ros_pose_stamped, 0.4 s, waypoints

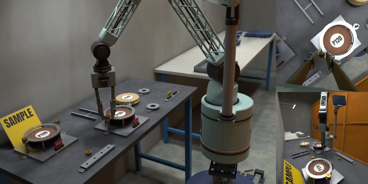R 563 413 958, 0 0 -100, -86 -51 0, 38. Base. Camera -128 1652 1619, 36 -86 -36, -93 -36 -6
pose: {position: {x: 0.5629, y: 0.4131, z: 0.9578}, orientation: {x: 0.868, y: -0.496, z: 0.000, w: 0.000}}
gripper: {position: 0.0381}
base: {forward: 0.0000, left: 0.0000, turn_left: 0.000}

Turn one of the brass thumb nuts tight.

pose: {position: {x: 0.5627, y: 0.4130, z: 0.9580}, orientation: {x: 0.984, y: -0.176, z: 0.000, w: 0.000}}
